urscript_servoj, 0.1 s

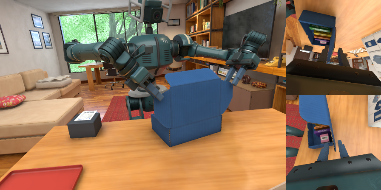R joints 97 45 -97 74 -49 71 -74, 557 -173 214, 1 64 -77, 99 8 8, 30. L joints 69 46 -54 89 -79 80 -49, 534 157 213, 11 -64 -76, 99 8 8, 30. Torso joints 373. Base. Camera 1052 -361 377, -92 26 -29, 29 95 -7
servoj([1.6899, 0.7867, -1.6873, 1.2962, -0.8506, 1.2366, -1.2857]) # right
rq_move(186) # right
servoj([1.1980, 0.7946, -0.9343, 1.5461, -1.3776, 1.3927, -0.8605]) # left
rq_move(186) # left
set_torso([0.373])
set_base([0.000, 0.000, 0.0000])

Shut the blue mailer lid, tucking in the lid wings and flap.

servoj([1.6629, 0.7670, -1.6916, 1.3076, -0.8632, 1.1944, -1.2777]) # right
rq_move(255) # right
servoj([1.1792, 0.7698, -0.9502, 1.5435, -1.4031, 1.3618, -0.8562]) # left
rq_move(255) # left
